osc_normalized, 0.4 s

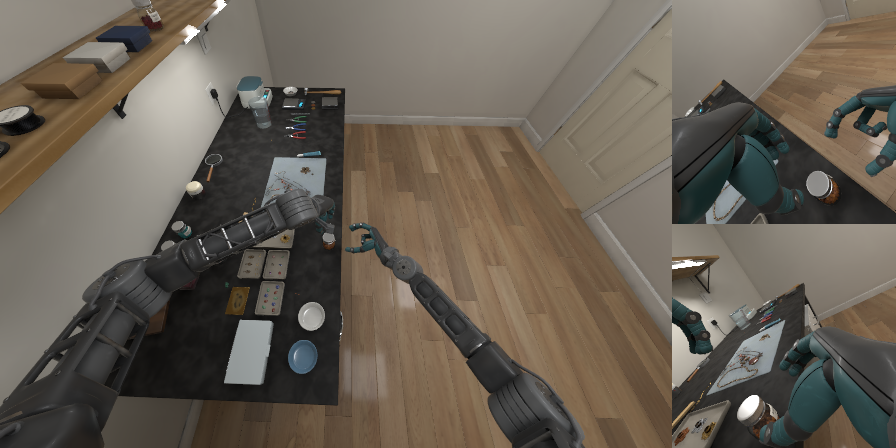R 619 53 87, 0 91 -42, 100 1 1, 70, tips 15 4 124, 23 89 125, 7 90 125, -10 40 66. L 604 141 179, 1 0 -100, -99 16 -1, 48, tips 15 -15 124, 21 -78 126, 4 -79 125, -12 -79 121. Base. Head 13 57. Camera 228 16 771, 54 13 -84, 23 -97 0

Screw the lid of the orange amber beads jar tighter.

[0.000, 0.000, 0.000, 0.000, 0.000, 0.000, -0.47, 0.000, 0.000, 0.000, 0.000, 0.000, 0.000, 0.000, 0.000, 0.000, 0.000, 0.000, 0.000, 0.002, -0.006, 0.006, 0.000, 0.000, 0.000, 0.00, 0.000, 0.000, 0.000, 0.000, 0.000, 0.000, 0.000, 0.000, 0.000, 0.000, 0.000, 0.000, 0.000, 0.000, 0.000, 0.000, 0.000]
